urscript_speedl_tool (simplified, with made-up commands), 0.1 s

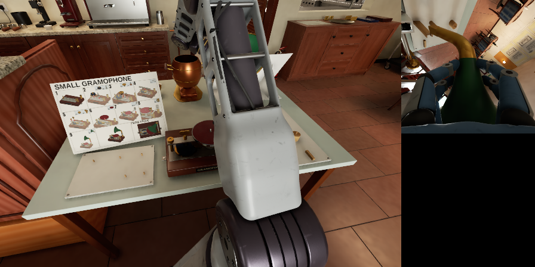R 157 259 645, 87 40 -28, 49 -68 55, 27, tips 19 -22 146, 18 22 146, -18 33 146, -18 -33 146. Base. Head -41 42. Camera 569, 0 67 74, 100 0 0

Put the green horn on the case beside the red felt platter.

speedl(in_tool([-0.077, -0.105, -0.063, 0.02, -0.01, 0.68]), a=5)
rq_move(229)
set_thumb([0.000, 0.000, 0.000])
set_index([0.000, 0.000, 0.000])
set_middle([0.000, 0.000, 0.000])
set_ring([0.000, 0.000, 0.000])
set_base([0.000, 0.000, 0.00])
set_head([0.00, 0.00])
